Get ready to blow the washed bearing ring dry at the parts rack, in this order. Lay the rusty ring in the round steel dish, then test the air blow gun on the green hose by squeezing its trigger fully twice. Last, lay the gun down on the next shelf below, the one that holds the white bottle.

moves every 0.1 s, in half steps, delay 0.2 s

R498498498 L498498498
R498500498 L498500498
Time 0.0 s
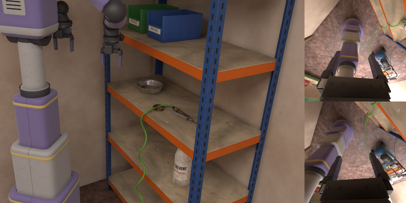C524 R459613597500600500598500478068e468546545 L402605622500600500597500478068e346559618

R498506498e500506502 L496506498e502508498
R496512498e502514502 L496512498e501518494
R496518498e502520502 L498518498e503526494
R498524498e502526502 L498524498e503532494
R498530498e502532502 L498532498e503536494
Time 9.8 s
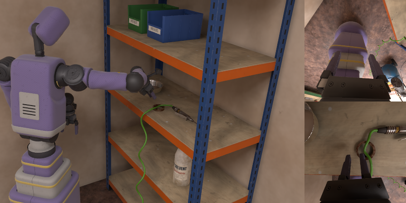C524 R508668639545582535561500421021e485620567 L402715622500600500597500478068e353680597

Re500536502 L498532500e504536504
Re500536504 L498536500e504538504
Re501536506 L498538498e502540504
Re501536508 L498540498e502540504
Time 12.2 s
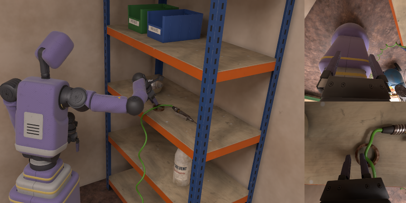C524 R511677641546582535560500420021e486648569 L402740622500600500597500478068e353707598

hold
R498498498500500500491
hold
hold
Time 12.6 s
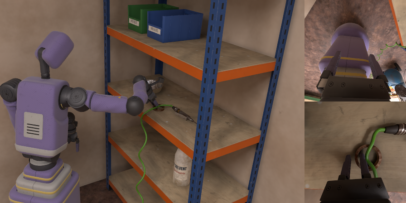C524 R512680642546582535560500420021e486648569 L402740622500600500597500478068e353707598

R498498498500500500495
hold
hold
R498498498500500500496
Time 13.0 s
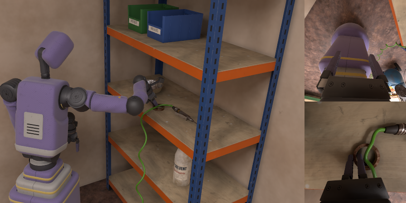C524 R512680642546582535560500420010e486647570 L402740622500600500597500478068e353707598

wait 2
R485496514
R471492531
R463488545
R462480551
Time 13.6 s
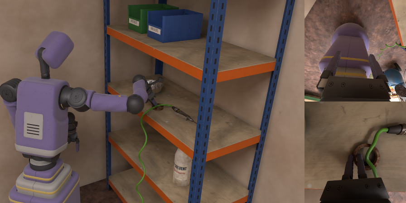C524 R510680644546582534560500420009e486646571 L402740622500600500597500478068e353707598

R469452550502498500500
R480430551502496500500
R483440566500486500500e481454563
R483464582500476498500e478468573
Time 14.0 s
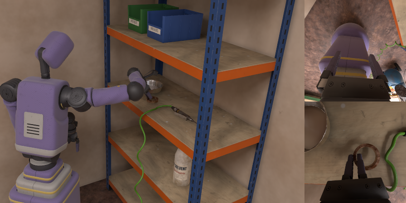C524 R503672655545582535561500421009e485635581 L402740622500600500597500478068e353707598

R482484593502470498500
R480494593502466500500
R480498593502464500500
R482500589502466500500
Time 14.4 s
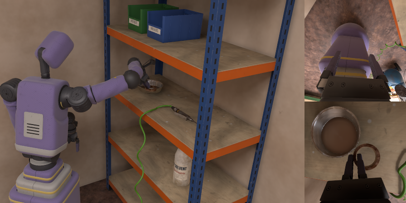C524 R500666674538582542574500433009e480627595 L402740622500600500597500478068e353706598

R486500570500474498500
R489498548500482498500
R493498523502490498500
hold
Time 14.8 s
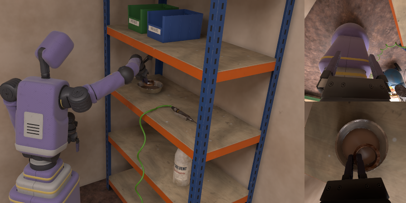C524 R497666692528582549587500451009e473628611 L402740622500600500597500478068e353706598

R500498496500498500500
hold
hold
hold
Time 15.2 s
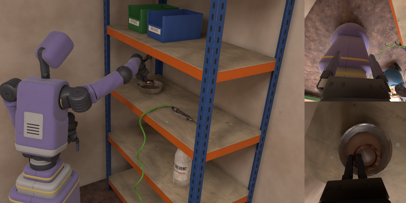C524 R497666694526582551589500454009e471630615 L402740622500600500597500478068e353706598

R495498494
R498506496
R502518500
R504528502
R504532504
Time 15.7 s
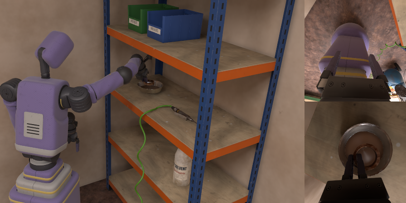C524 R497667694526582551589500454009e471630615 L402740622500600500597500478068e353706598

R502528502
R500522500
R498514498500500498513
hold
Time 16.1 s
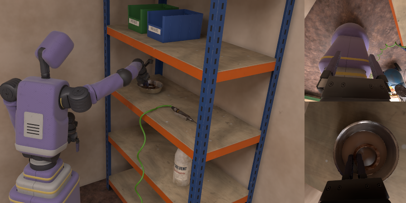C524 R498674696526582551589500454009e470634617 L402740622500600500597500478068e353706598

hold
R497498494
R497498494
hold
